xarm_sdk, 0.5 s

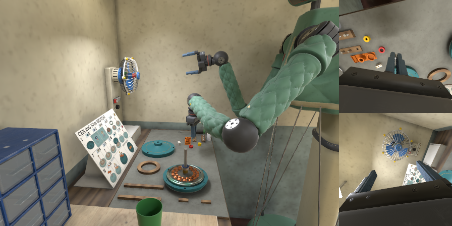R 701 1 1346, 98 11 -17, -10 -42 -90, 110. L 615 143 945, 0 0 -100, 20 98 0, 6. Base. Camera 401 1270 1403, 30 -92 -27, -95 -31 0
right.set_servo_cartesian([701.1, 1.2, 1346.0, -100.4, -23.7, -79.1])
right.set_gripper_position(850)
left.set_servo_cartesian([615.0, 142.7, 944.6, -179.8, 0.2, 168.2])
left.set_gripper_position(48)
base.move(0.0, 0.0, 0.0)

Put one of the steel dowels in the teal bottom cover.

right.set_servo_cartesian([701.0, 1.7, 1346.3, -100.4, -23.7, -79.2])
left.set_servo_cartesian([600.6, 260.6, 987.7, -179.6, 0.3, 149.1])
left.set_gripper_position(1)
base.move(0.0, -0.1, 0.0)
